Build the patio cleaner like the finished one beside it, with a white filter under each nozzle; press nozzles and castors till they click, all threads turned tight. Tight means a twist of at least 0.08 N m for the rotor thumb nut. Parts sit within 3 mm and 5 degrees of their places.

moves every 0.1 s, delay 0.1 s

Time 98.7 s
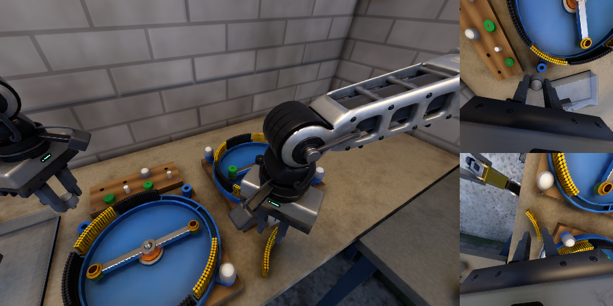C539 R520588297499600500412500548024e590516305 L421581308500600501490501401028e379523249

R500505501
R500502500
hold
L500500500
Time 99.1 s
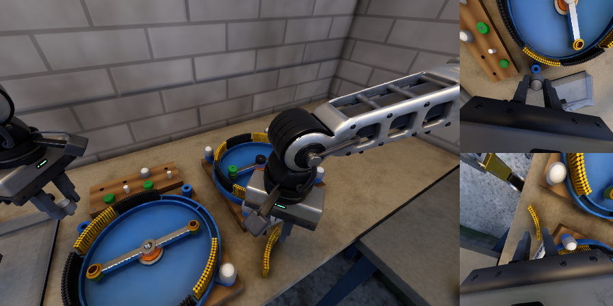C539 R521590298500600500409500541024e591517305 L422581305500600500490500401028e379523248

L500501500
R499507500 L501507501
R498516499 L501516501
R498529499500500501500 L501524501
R499538500 L500528500
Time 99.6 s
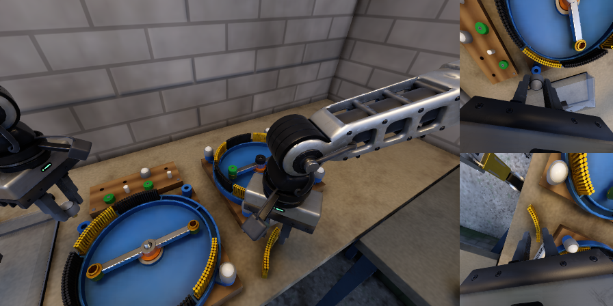C539 R521593298500600500409501541024e590519306 L422584306500600500490500401028e379524248

R500532500 L500524500
R500517500 L500515500
R500505500 L500506500
hold
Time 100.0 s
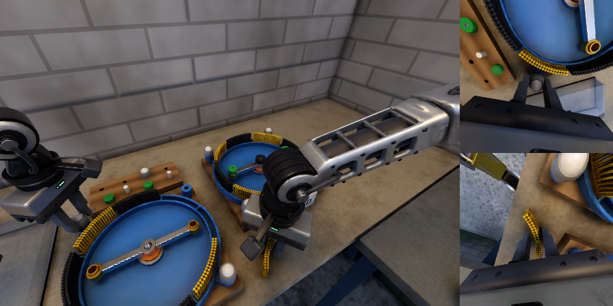C539 R521606298500600500409500541024e588526308 L423593306500600500490500401028e379528249

R500500500
R500500500500500500476
hold
hold
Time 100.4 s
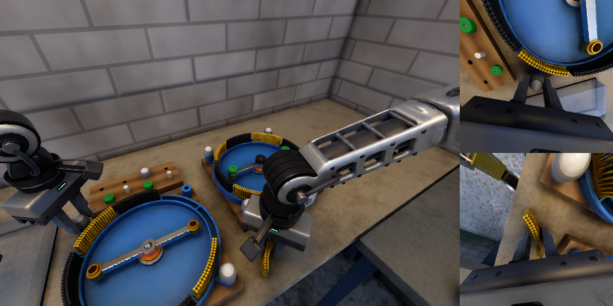C539 R521606298499600500409500541016e588526308 L423594306500600500490500401028e379528249

hold
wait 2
L500503500
L500507500
L500512500
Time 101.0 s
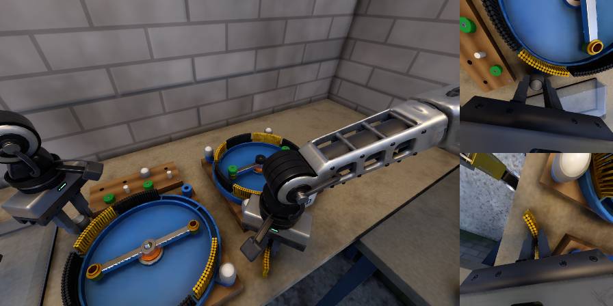C539 R521606298499600500409500541008e588526308 L422595306500600500490500401028e379528249

L500515500
L500517500
L500520500
L500520500
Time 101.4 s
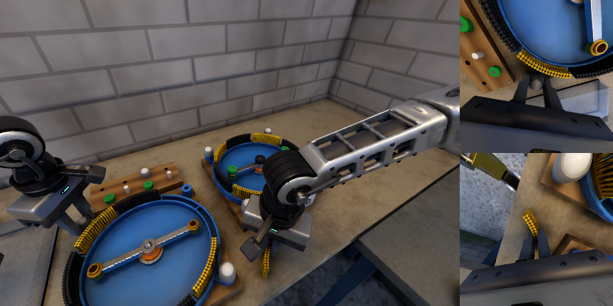C538 R521606298499600500409499541008e588526309 L422597306500600501490501401028e378529250

hold
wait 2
L500513500
L500508500
L500503500500500500500
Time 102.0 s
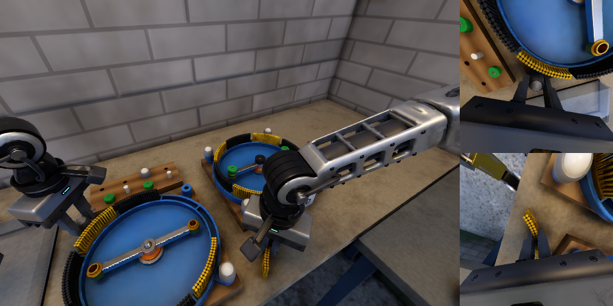C538 R521606298499600500409499541008e588526309 L422597306500600501490501401028e378529250

L500499500
L500498500
hold
hold
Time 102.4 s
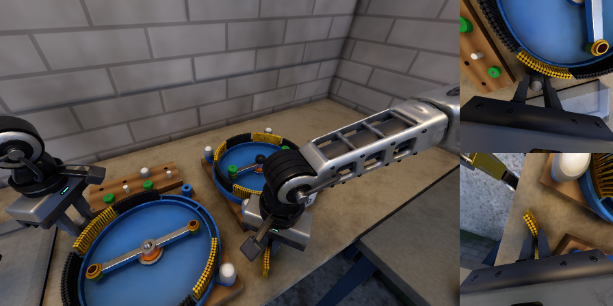C539 R521606298500600500409500541008e588526308 L422597306500600501489501401028e379529249

hold
L500499500500500500510
hold
hold
L500501500
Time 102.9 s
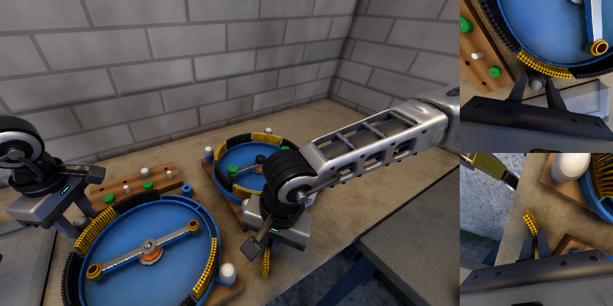C539 R521606298499600500409500541008e588526308 L422596306500600501489501401038e379529249

R500499500 L500500500
R500494500 L500493500e500494499
R500484500e502488497 L499484500
R499465501500501500500 L495476503
R495448503500504500500 L487473508500499500506
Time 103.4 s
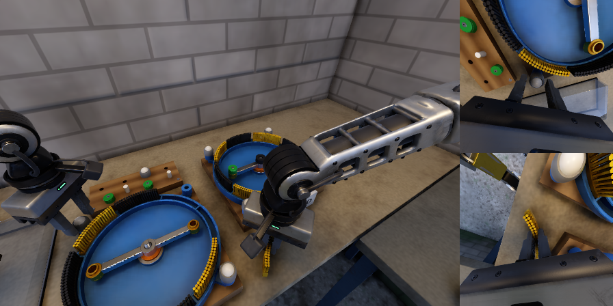C539 R521602298499600500409500541008e589523307 L422593306500600501489501401038e379527249

R481447510500516499500 L470482518500498500500
R465455519500528499500e469473508 L454493528500497500500
R450473527500539500500e453478513 L443501534499497500500
R442489532500547500500e444488515 L440502536499497500500
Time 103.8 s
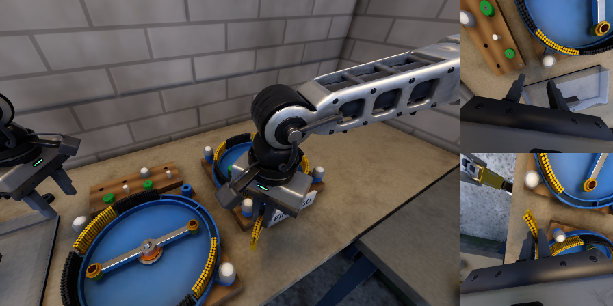C539 R513582303500600500420500560008e583512307 L410585313500600501492501400044e378525248

R439499534500550501500e439496513 L440502536500497501500
R438501535501550501500e439499508 L442506536501497501500
R441501534501548501500e440501503 L450520530
R446501530501544501500 L462532523500498501500
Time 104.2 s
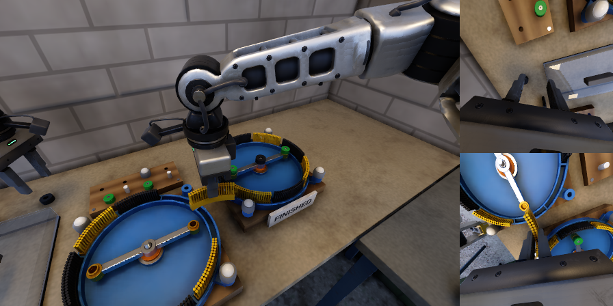C539 R488579316500600500478500598008e558509312 L385586328500600500497500400044e382527256

R462501522501532501500 L478529513
R479502513501518500500 L492519506
R492501506500508500500 L499509502
hold
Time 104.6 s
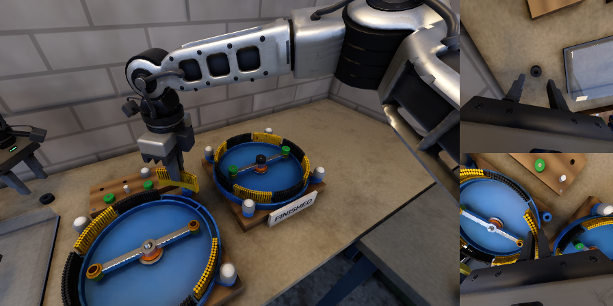C539 R471579325500600500525500597008e541510311 L375597334500600499499499400044e387532263

hold
hold
R500508499501500500500 L499508499
R500518499 L499517499
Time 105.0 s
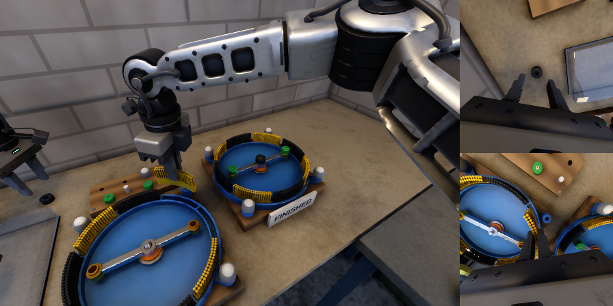C539 R470579326500600500528500596008e540511311 L374598334500600500499500400044e387533264

R499529499500501500500 L499529499
R499535500 L500533500
R500529500 L500525500
R500518500 L500510501
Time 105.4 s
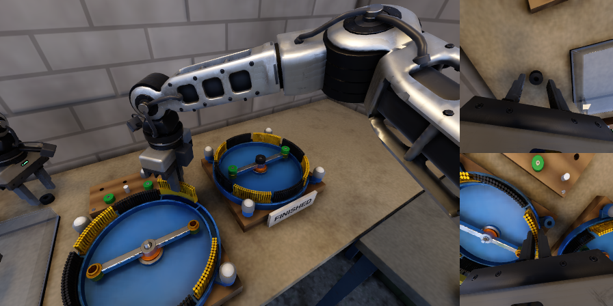C539 R470590325500600501529500596008e539516312 L374609334500600500499500400044e388538265

R501508500
L500500500
hold
R500500501
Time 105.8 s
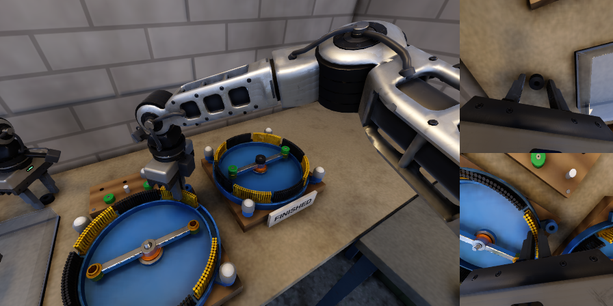C539 R470595325500600501528500596008e538519313 L374611334500600500499500400044e389539265

L500500500500500500479
hold
hold
hold
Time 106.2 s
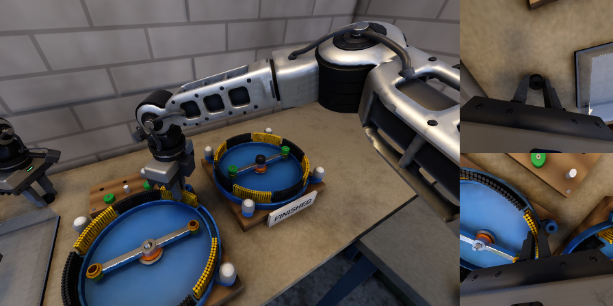C539 R470595325500600500528500596008e538519313 L374611334500600500499500400028e389539265

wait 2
R500504500
R500507500
R500507500
R500505501500500500510
R500505501500500500509
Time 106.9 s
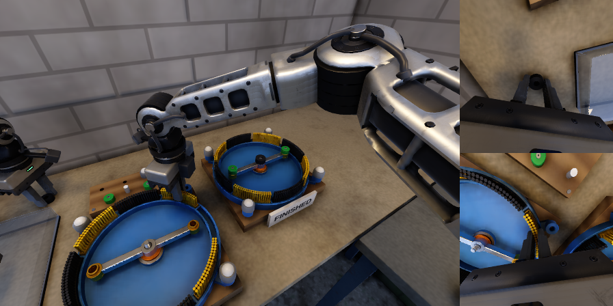C539 R470596325500600500528500596008e538519313 L374611334500600500499500400028e388539265

hold
hold
R499499499 L500499500
R500492499 L500493500
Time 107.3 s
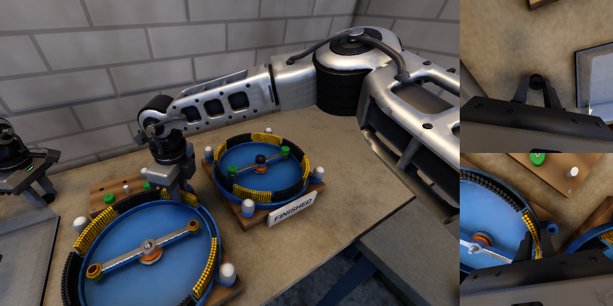C539 R470597326500600500529500596017e538520313 L374611334500600500498500400028e389539265

R501483500 L500484500
R505474505 L501464499500499500500
R512472511500500500507 L506448497500496500500
R526481523 L520446492500485500500
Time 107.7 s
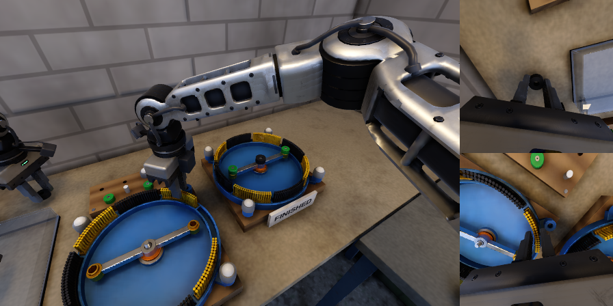C539 R471591326500600501528500596017e540517313 L374604334500600500499500400028e387536264

R540493535 L536456486500472499500
R545499540500501500500 L549474481500463499500e490481483
R543500538 L555490479500459499500
R532500529500501499500 L557499477499457499500
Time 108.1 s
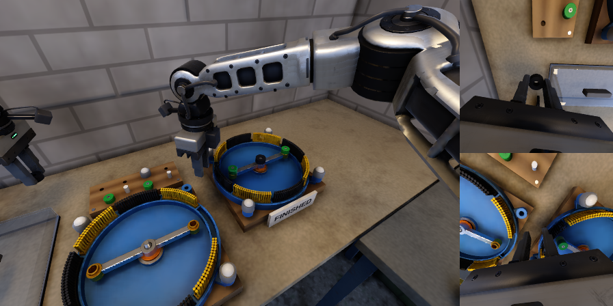C539 R485586339499600501529500596024e552516314 L388585329500600501534501406028e383526256

R520501519 L558501477499456499500
R510501510 L558501477500455500500
R505500504500500500500 L559501477500455500500
L561501477500454499500
